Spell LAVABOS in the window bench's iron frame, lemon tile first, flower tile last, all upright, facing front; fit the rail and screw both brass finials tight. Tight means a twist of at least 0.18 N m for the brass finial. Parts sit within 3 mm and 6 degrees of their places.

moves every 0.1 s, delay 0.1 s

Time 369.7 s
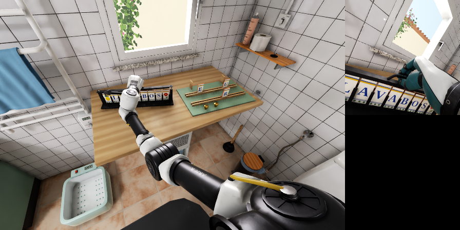C546 R446611415485573566508434575000t514542623i524551624m506550624r490543556l478542551e496604298

hold
R499498499
hold
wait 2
R499492498
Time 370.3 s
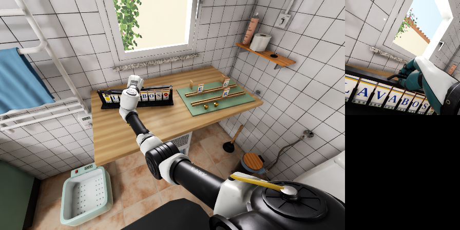C546 R446612415485573566508434575000t514542623i524551624m505550624r490543556l478542551e496603299

R499488498
R499488497
R500492496500501501500
R500496495
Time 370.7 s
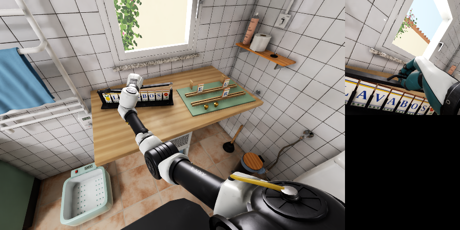C546 R446609415484573566508434575000t514542623i524550624m505550624r490543556l478542551e495603299

R500497494501502501500
R500499494501502501500
R500500495
R500500497500501501500
